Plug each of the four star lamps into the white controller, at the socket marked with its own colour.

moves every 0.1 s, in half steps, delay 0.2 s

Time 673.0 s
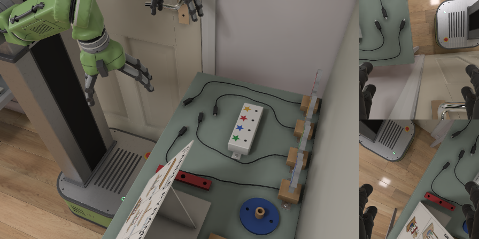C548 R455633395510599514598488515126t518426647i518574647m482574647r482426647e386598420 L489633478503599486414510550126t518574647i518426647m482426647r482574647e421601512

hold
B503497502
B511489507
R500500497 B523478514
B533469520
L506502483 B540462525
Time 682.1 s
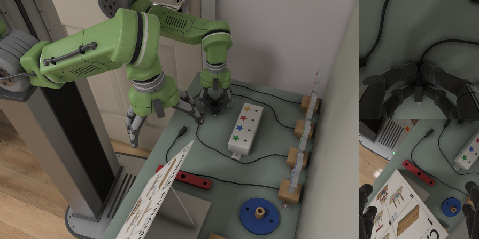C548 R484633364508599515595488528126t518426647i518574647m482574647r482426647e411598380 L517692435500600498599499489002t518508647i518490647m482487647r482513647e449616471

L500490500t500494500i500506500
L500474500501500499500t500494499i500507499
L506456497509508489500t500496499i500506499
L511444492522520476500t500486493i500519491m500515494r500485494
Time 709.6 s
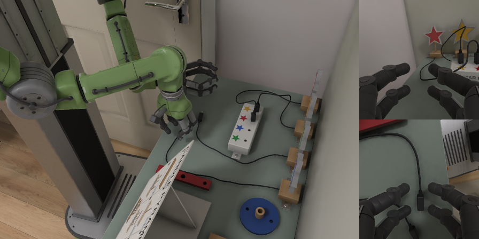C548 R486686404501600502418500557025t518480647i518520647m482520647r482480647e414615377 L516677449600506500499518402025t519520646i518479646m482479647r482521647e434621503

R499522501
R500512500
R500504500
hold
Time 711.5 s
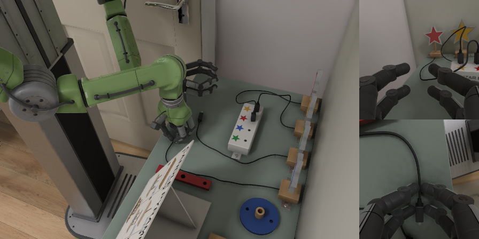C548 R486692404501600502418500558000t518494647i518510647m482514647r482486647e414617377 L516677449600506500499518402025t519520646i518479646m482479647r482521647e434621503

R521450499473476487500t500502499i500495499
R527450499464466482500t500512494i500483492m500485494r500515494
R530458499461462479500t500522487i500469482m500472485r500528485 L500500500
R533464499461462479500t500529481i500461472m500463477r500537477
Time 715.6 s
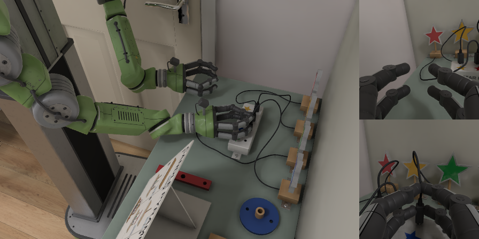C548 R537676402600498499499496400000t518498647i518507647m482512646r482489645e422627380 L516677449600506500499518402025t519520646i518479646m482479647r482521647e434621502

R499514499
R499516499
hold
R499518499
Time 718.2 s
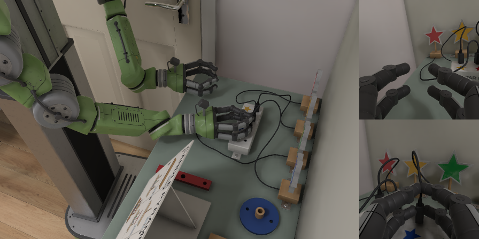C548 R537677402600499500500495400000t518497647i518507647m482512646r482489645e421627380 L516677449600506500499518402025t519520646i518479646m482479647r482521647e434621503

R499498499t500483501i500516501m500509501r500490501
Rt500486501i500516502m500510501r500491501
Rt500495500i500507500m500505500r500495500
Rm500501500r500499500
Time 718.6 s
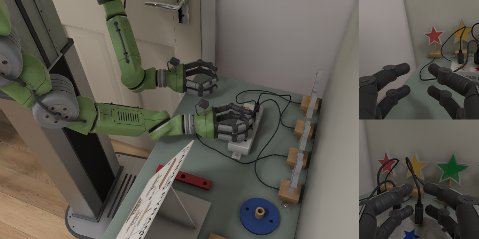C548 R537677402600499500500495400020t518481647i518517646m482518646r482482646e421627380 L516677449600506500499518402025t519520646i518479646m482479647r482521647e434621503

R497498500t500501500
R484490501501502501500
R469480502506506503500
R457474505517518512500
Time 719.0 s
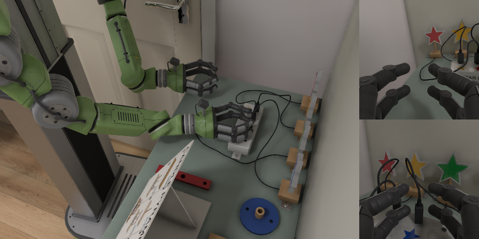C548 R536677402600499499499495400026t518479646i518521646m482521647r482479646e421627380 L516677449600506500499518402025t519520646i518479646m482479647r482521647e434621502

R457474508531528520500
R462480512536534526500
R466486514538536528500
R470490515538536528500
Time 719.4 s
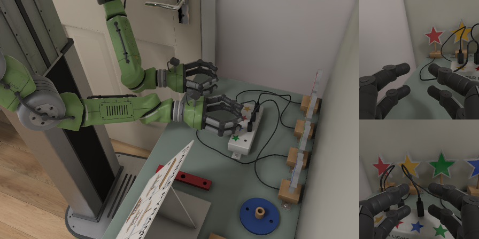C548 R528672403598510486485510402026t518479646i518521646m482521647r482479646e414624376 L516676449600506500499518402025t519520646i518479646m482479647r482521647e434621502

R471494514539536529500
R471498514539538529500
R471500514538538530500
R473500515536538529500
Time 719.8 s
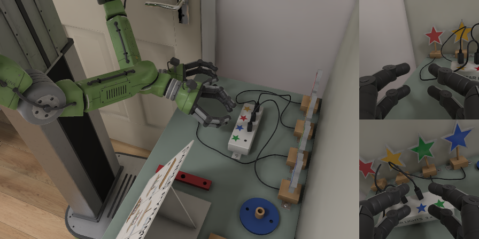C548 R522671405588536468457529415026t518479646i518521646m482521647r482479646e415619376 L516677449600506500499518402025t519520646i518479646m482479647r482521647e434621502

R473502515538538528500
R476506515538536528500
R477506514538536528500
R477508514539538529500
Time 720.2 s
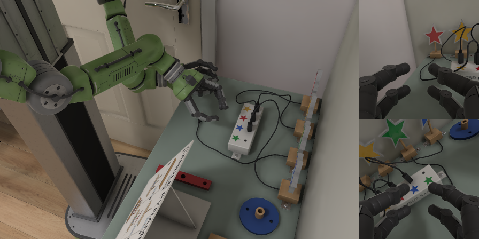C548 R515672408568562461430538439026t518479646i518521646m482521647r482479646e419616380 L516677449600506500499518402025t519520646i518479646m482479647r482521647e434621502

R479512512539538529500
R481514512538536528500
R480516511536536529500
R483514511538536528500
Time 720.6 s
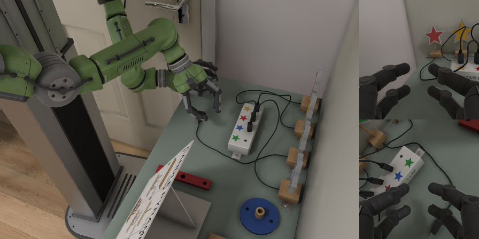C548 R510675412543584466411534471026t518479646i518521646m482521647r482479646e424614383 L516677449600506500499518402025t519520646i518479646m482479647r482521647e434621503

R484516510538536528500
R486518508538536528500
R486520505538534528500
R487522504531530523500
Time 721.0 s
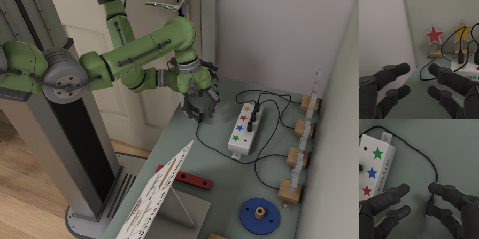C548 R506679415518597483402519503026t518479646i518521646m482521647r482479646e428613385 L516677449600506500499518402025t519520646i518479646m482479647r482521647e434621503

R490522504522522517500
R493516504513512510500
R496510501506504503500
hold
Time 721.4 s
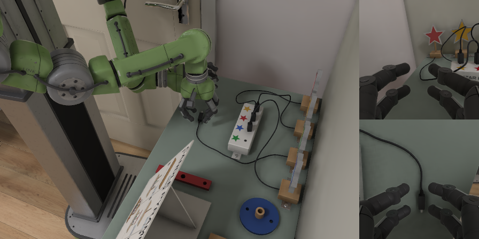C548 R503684416501600501403501524026t518479646i518521646m482521647r482479646e432614385 L516677449600506500499518402025t519520646i518479646m482479647r482521647e434621503

hold
hold
R497512500
R497522500
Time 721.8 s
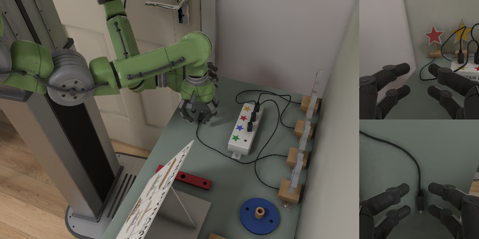C548 R503685417501600502403500525026t518479646i518521646m482521647r482479646e432614385 L516677449600506500499518402025t519520646i518479646m482479647r482521647e434621502

R497528500
R497528500
R497522500499500499500
R499512499
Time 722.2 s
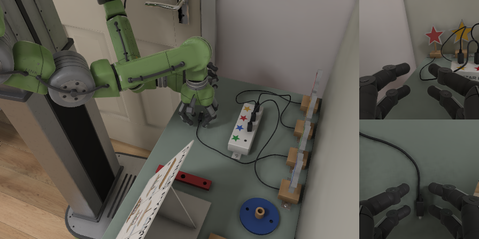C548 R502690417500600502403500524026t518479646i518521646m482521647r482479646e432615385 L516677449600506500499518402025t519520646i518479646m482479647r482521647e434621502

R499504499
hold
hold
Rt500504500i500496500m500495500r500505500
hold
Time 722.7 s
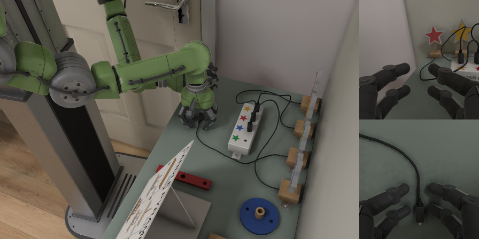C548 R502692417501600501403501525026t518479646i518521646m482521647r482479646e432616385 L516677449600506500499518402025t519520646i518479646m482479647r482521647e434621502

Rt500504500m500495500r500505500
Rt500504500i500496500m500495500r500505500
Rt500504500i500496500m500495500r500505500
Rt500504500m500495500r500505500
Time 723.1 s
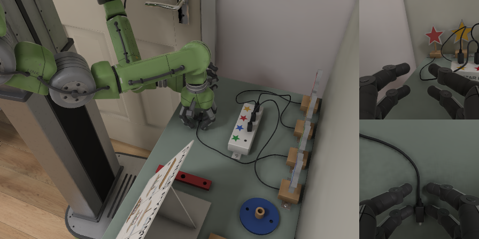C548 R502692417501600501403501525018t518484646i518517646m482516647r482484647e432616385 L516677449600506500499518402025t519520646i518479646m482479647r482521647e434621502

Rt500504500i500496500m500499500r500501500
Rt500504500i500496500
Rt500504500i500496500
Rt500504500i500496500
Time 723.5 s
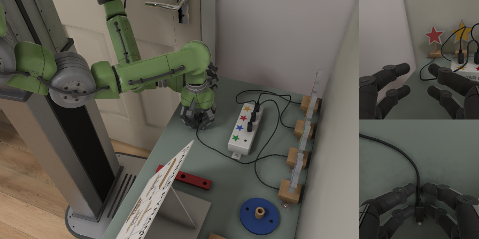C548 R502692417501600501403501525008t518489646i518513646m482514647r482486647e432616385 L516677449600506500499518402025t519520646i518479646m482479647r482521647e434621502

Rt500504500i500496500
Rt500504500i500496500
Rt500505500i500496500
Rt500505500i500495500
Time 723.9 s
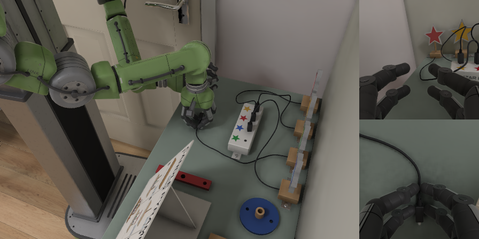C548 R502692417501600501403501525000t518494647i518509646m482514647r482486647e432616385 L516677449600506500499518402025t519520646i518479646m482479647r482521647e434621502

Rt500505500i500494500
Ri500493499
Rt500504498i500495498m500497499r500503499
Rt500515493i500480490m500482493r500518493
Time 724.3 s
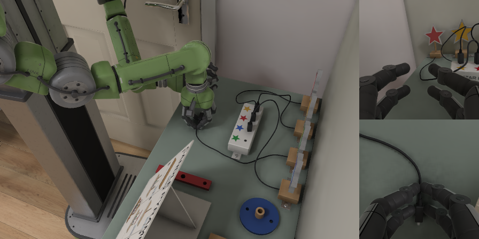C548 R502692417501600501403501525000t518495648i518508648m482514647r482486647e432616385 L516677449600506500499518402025t519520646i518479646m482479647r482521647e434621502

Rt500524486i500468480m500469484r500531484
Rt500530480i500460471m500462475r500538476
R500492497m500462476
R501474496499498499500
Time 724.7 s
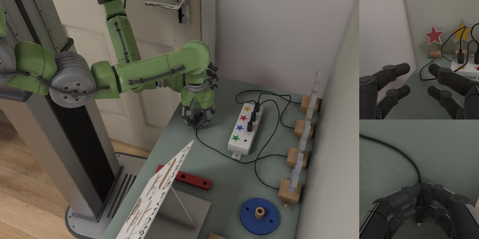C548 R502692417501600501403501525000t518498647i518507648m482512647r482489646e432616385 L516677449600506500499518402025t519520646i518479646m482479647r482521647e434621502

R506456494490490493500
R511446492478478483500
R517446489468470475500e484480504 Le500502500
R520454486462466472500
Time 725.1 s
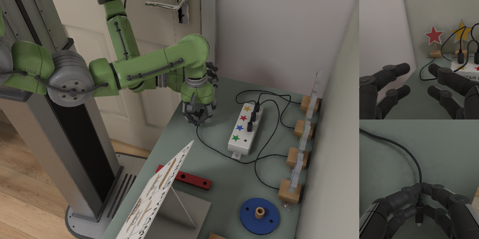C548 R504686416505600497402505520000t518498647i518508648m482512646r482489646e432615385 L516677449600506500499518402025t519520646i518479646m482479647r482521647e434621502

R522462482461466471500
R523466481462464470500
R524468479464464471500
R527472476462466472500
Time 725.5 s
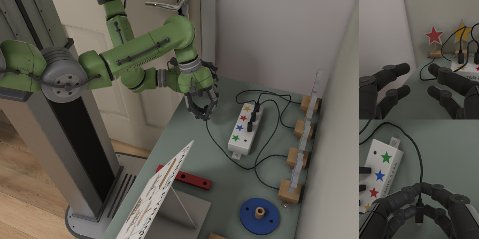C548 R509676412528593475404527491000t518498647i518508648m482512646r482489646e428612385 L516677449600506500499518402025t519520646i518479646m482479647r482521647e434621503

R529474475462466472500
R527480474462466470500
R527482474462464470500
R526486472464464471500
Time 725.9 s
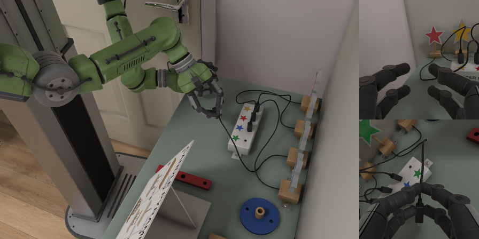C548 R516670407553576463417538459000t518498647i518508648m482512646r482489646e423613383 L516677449600506500499518402025t519520646i518479646m482479647r482521647e434621503

R526488472464464471500
R527492471462466470500
R526496472462466470500
R525498474462466470500
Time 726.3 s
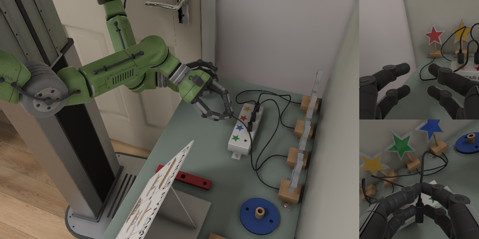C548 R522666401577552462440538430000t518498647i518508648m482512646r482489646e417615378 L516677449600506500499518402025t519520646i518479646m482479647r482521647e434621503

R523502475462464470500
R522504476464464471500r500536477
R517508478464466471500
R513512479464466471500
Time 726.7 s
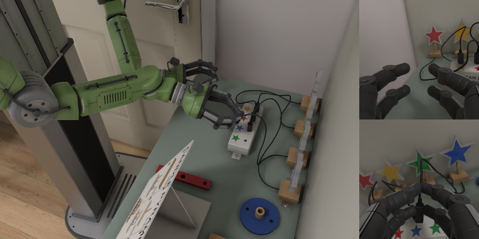C548 R528665396593524474468526409000t518498647i518508648m482512646r482489646e412619374 L516677449600506500499518402025t519520646i518479646m482479647r482521647e434621503

R513516482467468474500
R510520485475474480500
R509520489482482487500
R504516496
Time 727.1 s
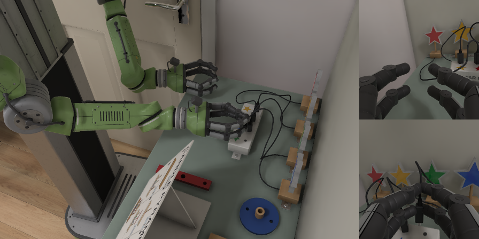C548 R532667393600502493493506400000t518498647i518508648m482512646r482489646e408624374 L516677449600506500499518402025t519520646i518479646m482479647r482521647e434621503

R501508499497498497500
hold
hold
Rt501527482
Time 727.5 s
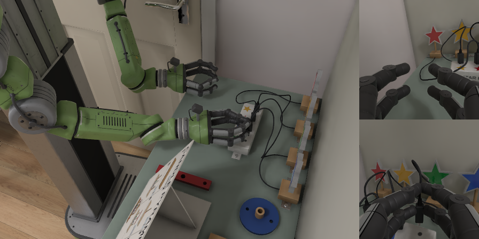C548 R533671392600497499499500400000t518499647i518508648m482512646r482489646e410627376 L516677449600506500499518402025t519520646i518479646m482479647r482521647e434621503

R500498500
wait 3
R499498501
hold
hold
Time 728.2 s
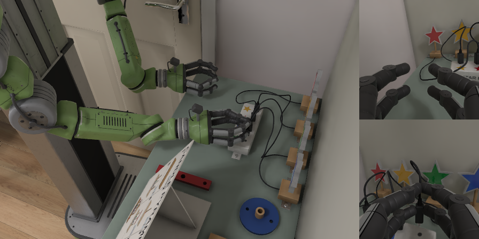C548 R533670392600497499499500400000t518499647i518508648m482512646r482489646e410627376 L516677449600506500499518402025t519520646i518479646m482479647r482521647e434621503

R500500500
hold
R500508500496500499500
R500518500493500498500
R500524500
R499524499
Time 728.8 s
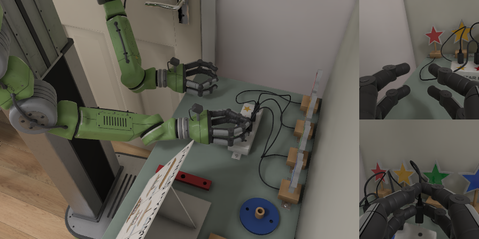C548 R533671392600497499499499400000t518499647i518508648m482512646r482489646e411627376 L516677449600506500499518402025t519520646i518479646m482479647r482521647e434621503

R497522500
R500518500
R497520500
R497520500499500501500t500527482m500463476
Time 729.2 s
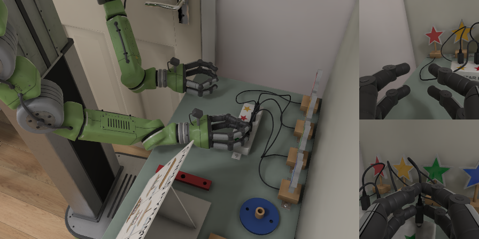C548 R533675392600496499499497400000t518499647i518508648m482512646r482489646e414628377 L516677449600506500499518402025t519520646i518479646m482479647r482521647e434621503

R499518499
R499514499
R499514499
R499516499
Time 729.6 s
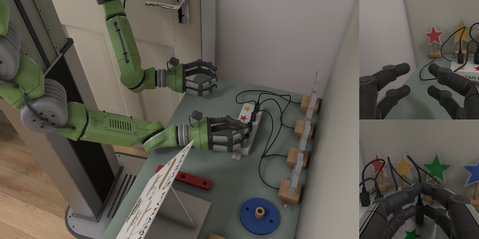C548 R533677393600496499499497400000t518499647i518508648m482512646r482489646e416628378 L515676449600506500499518402025t519520646i518479646m482479647r482521647e434621503

R499518499
hold
R500520497
hold
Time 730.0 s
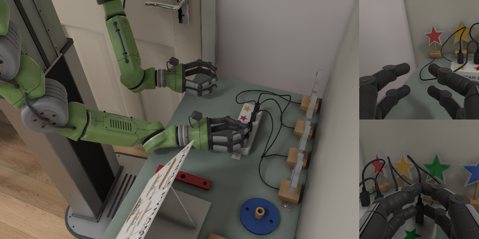C548 R533677393600495499498497400000t518499647i518508648m482512646r482489646e416628378 L515676449600505500499518402025t519520646i518479646m482479647r482521647e434621503

R499520499
hold
hold
hold
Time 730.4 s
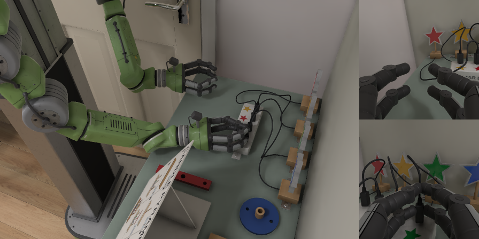C548 R533678393600495499498497400000t518499647i518508648m482512646r482489646e417628378 L515676449600505500499518402025t519520646i518479646m482479647r482521647e434621503

hold
R501502499500500503500
R501500499
R501498499
R501496499
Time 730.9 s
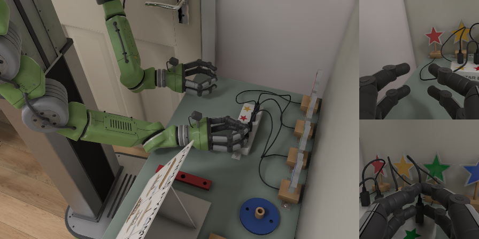C548 R532677393600495499498497400000t518499647i518508648m482512646r482489646e416628378 L515676449600505500499518402025t519520646i518479646m482479647r482521647e434621503

hold
hold
R501496499500500500500t500526482i500460472m500464477
Rt500517489i500471481m500473485r500527485
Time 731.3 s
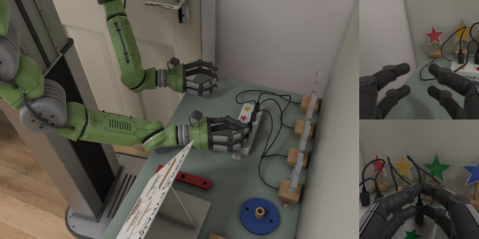C548 R533677393600496499498497400000t518499647i518508648m482511646r482489646e415628377 L516676449600506500499518402025t519520646i518479646m482479647r482521647e434621503

Rt500497497i500494494m500492496r500507496
Rt501485499i500511498m500507500r500492500
R500498500t500483500i500514500m500510500r500491500
Rm500510501r500491501
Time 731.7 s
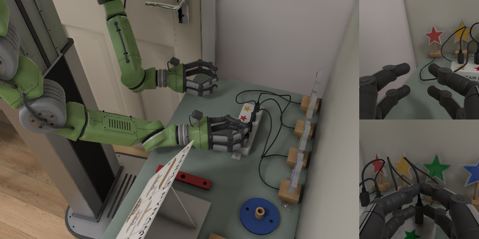C548 R533677392600497499499496400000t518495646i518507646m482512646r482487646e415628377 L516677449600506500499518402025t519520646i518479646m482479647r482521647e434621503

Rt500494501m500506501r500495501
Rm500501500r500499500
R496498499
R486490500
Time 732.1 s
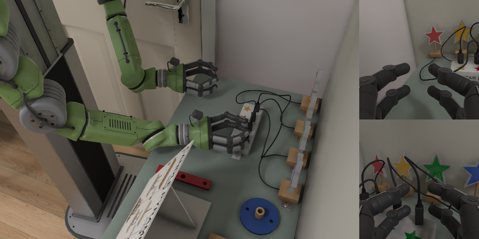C548 R533677392600496499498497400025t518480647i518520647m482522647r482479647e415628377 L516677449600506500499518402025t519520646i518479646m482479647r482521647e434621503

R473478501500504500500
R462466506497522497500
R459464506493538498500
R472480505494530503500
